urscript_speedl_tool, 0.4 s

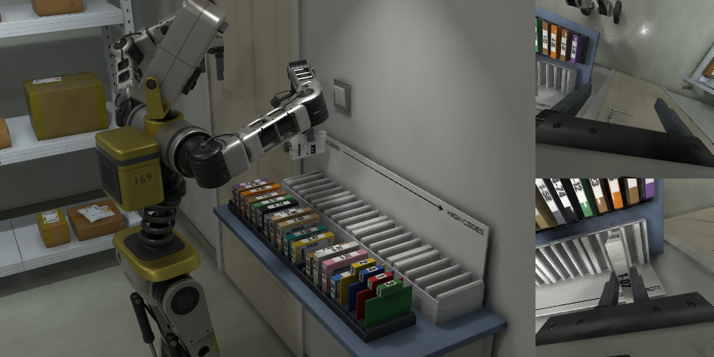R 100 697 1833, 12 99 6, -46 0 89, 20. L -203 545 2041, 0 100 0, -56 0 83, 110. Base. Camera 941, -1 41 91, 100 3 0

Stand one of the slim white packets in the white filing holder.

speedl(in_tool([-0.004, 0.064, 0.182, 0.00, 0.00, 0.00]), a=5) # right
rq_move(255) # right
speedl(in_tool([0.000, 0.000, 0.000, 0.00, 0.00, 0.00]), a=5) # left
rq_move(0) # left
set_base([0.000, 0.000, 0.000])
